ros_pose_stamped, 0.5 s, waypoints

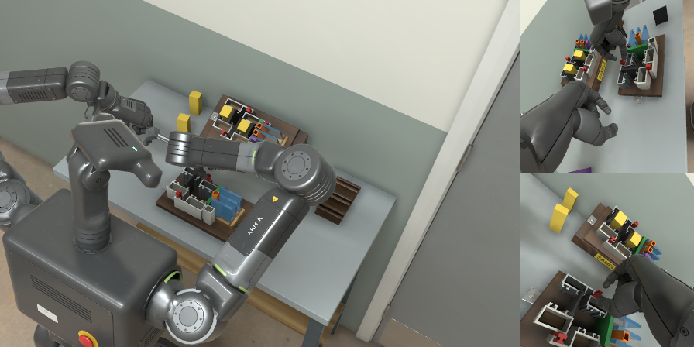R 451 12 94, 3 -2 -100, 100 -1 3, 6, tips 16 31 124, 16 62 125, 6 43 68, -10 42 59, -22 41 54. L 410 192 128, 0 0 -100, -62 79 0, 10, tips 15 -29 124, 15 -64 125, 7 -44 74, -10 -40 66, -21 -39 60. Base. Camera -345 -509 1277, 57 27 -78, 50 -86 7
right_pose: {position: {x: 0.4507, y: 0.0125, z: 0.0935}, orientation: {x: 0.712, y: 0.702, z: 0.001, w: 0.018}}
right_gripper: {position: 0.0061}
right_thumb: {thumb_x: 0.0159, thumb_y: 0.0314, thumb_z: 0.1242}
right_index: {index_x: 0.0163, index_y: 0.0622, index_z: 0.1251}
right_middle: {middle_x: 0.0064, middle_y: 0.0428, middle_z: 0.0682}
right_ring: {ring_x: -0.0099, ring_y: 0.0417, ring_z: 0.0594}
right_little: {little_x: -0.0222, little_y: 0.0406, little_z: 0.0540}
left_pose: {position: {x: 0.4099, y: 0.1924, z: 0.1281}, orientation: {x: 0.326, y: -0.946, z: -0.002, w: 0.000}}
left_gripper: {position: 0.0095}
left_thumb: {thumb_x: 0.0154, thumb_y: -0.0295, thumb_z: 0.1238}
left_index: {index_x: 0.0155, index_y: -0.0643, index_z: 0.1251}
left_middle: {middle_x: 0.0066, middle_y: -0.0437, middle_z: 0.0740}
left_ring: {ring_x: -0.0096, ring_y: -0.0404, ring_z: 0.0661}
left_little: {little_x: -0.0214, little_y: -0.0387, little_z: 0.0600}
base: {forward: 0.0000, left: 0.0000, turn_left: 0.000}

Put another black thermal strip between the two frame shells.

right_pose: {position: {x: 0.4569, y: -0.0226, z: 0.1176}, orientation: {x: 0.712, y: 0.702, z: 0.001, w: 0.016}}
right_gripper: {position: 0.0073}
right_thumb: {thumb_x: 0.0156, thumb_y: 0.0306, thumb_z: 0.1242}
right_index: {index_x: 0.0161, index_y: 0.0622, index_z: 0.1250}
right_middle: {middle_x: 0.0065, middle_y: 0.0432, middle_z: 0.0731}
right_ring: {ring_x: -0.0098, ring_y: 0.0404, ring_z: 0.0653}
right_little: {little_x: -0.0219, little_y: 0.0401, little_z: 0.0580}
left_pose: {position: {x: 0.4211, y: 0.1501, z: 0.1356}, orientation: {x: 0.326, y: -0.946, z: -0.002, w: 0.000}}
left_gripper: {position: 0.0368}
left_thumb: {thumb_x: 0.0153, thumb_y: -0.0099, thumb_z: 0.1239}
left_index: {index_x: 0.0155, index_y: -0.0834, index_z: 0.1251}
left_middle: {middle_x: 0.0065, middle_y: -0.0437, middle_z: 0.0737}
left_ring: {ring_x: -0.0097, ring_y: -0.0405, ring_z: 0.0655}
left_little: {little_x: -0.0212, little_y: -0.0386, little_z: 0.0600}
